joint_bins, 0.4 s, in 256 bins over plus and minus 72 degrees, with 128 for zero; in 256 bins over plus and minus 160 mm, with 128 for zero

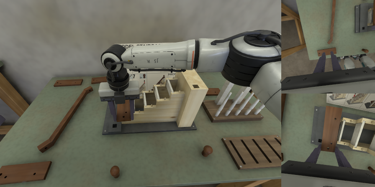R joints 98 2 -103 74 -78 80 69, 478 36 818, -1 0 -100, 2 -100 0, 58. L joints 101 74 -79 109 -80 109 37, 390 380 953, 0 0 -100, 0 -100 0, 22. Torso joints 260. Base. Head -5 42. Camera 154 -7 1236, 74 -6 -67, -8 -100 0

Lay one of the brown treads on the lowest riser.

125 126 127 124 127 127 129 95 128 128 128 128 128 128 128 44 128 128 128 128 128 128
